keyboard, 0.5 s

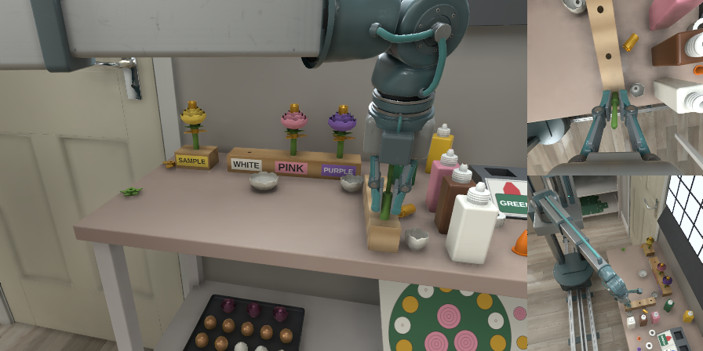R 166 209 414, 9 96 25, 94 0 -35, 12. Base. Camera 1077, -1 38 92, 100 1 0

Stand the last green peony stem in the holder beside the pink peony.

> a18 r64 w27 x4
